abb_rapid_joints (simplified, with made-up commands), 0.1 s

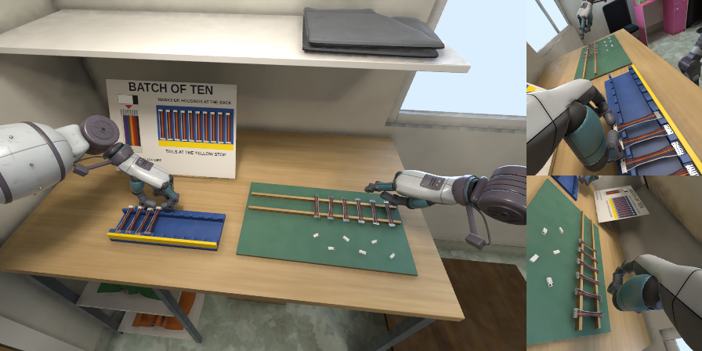R joints 119 81 -122 118 51 -16 0, 641 -370 88, 42 -10 -90, 57 80 17, 0, tips 44 96 117, 40 136 149, 7 50 81. L joints 91 57 -84 86 117 -69 -70, 660 302 29, -17 1 -99, 0 100 1, 2, tips 24 -42 133, 27 -73 135, 9 -56 79. Torso joints 469. Base. Head 0 46. Camera 202 0 631, 70 0 -72, 0 -100 0
T_ROB_R: MoveAbsJ [118.8,81.4,-121.5,118.3,51.5,-16.1,0.5], v10, fine, tool0;
T_ROB_R: g_MoveTo 0.0;
T_ROB_R: Set_thumb [43.9,96.0,117.2];
T_ROB_R: Set_index [40.0,136.1,149.4];
T_ROB_R: Set_middle [7.4,49.8,80.6];
T_ROB_L: MoveAbsJ [90.6,57.2,-83.5,85.8,117.1,-68.7,-69.6], v10, fine, tool0;
T_ROB_L: g_MoveTo 2.4;
T_ROB_L: Set_thumb [24.2,-41.5,133.1];
T_ROB_L: Set_index [27.1,-73.0,135.4];
T_ROB_L: Set_middle [8.6,-55.6,78.6];
Set_torso [469.4];
Set_base [0.0,0.0,0.0];
Set_head [-0.1,45.7];

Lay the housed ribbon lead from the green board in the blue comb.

T_ROB_R: Set_index [40.4,136.1,149.3];
T_ROB_R: Set_middle [7.4,49.8,80.5];
T_ROB_L: MoveAbsJ [90.4,57.1,-83.5,85.7,117.1,-68.6,-69.8], v20, fine, tool0;
T_ROB_L: g_MoveTo 0.0;
T_ROB_L: Set_thumb [25.1,-47.2,130.8];
T_ROB_L: Set_index [28.0,-68.0,133.1];
T_ROB_L: Set_middle [8.6,-54.8,79.2];
Set_base [0.1,0.0,0.0];
